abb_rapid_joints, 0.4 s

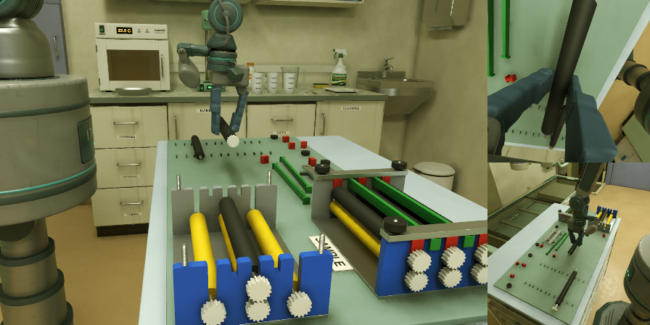R joints 6 37 123 2 23 -94, 458 -41 120, -5 2 -100, -100 5 5, 24. Torso joints 283. Base. Camera 296 -905 296, 24 93 -28, 97 -25 1
MoveAbsJ [5.8,37.2,123.2,1.8,22.6,-94.4], vmax, fine, tool0;
g_MoveTo 23.9;
Set_torso [283.1];
Set_base [0.0,0.0,0.0];

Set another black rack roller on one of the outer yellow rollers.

MoveAbsJ [20.8,36.9,120.2,-1.6,24.7,-106.2], vmax, fine, tool0;
g_MoveTo 0.0;
Set_base [0.2,-0.2,0.0];
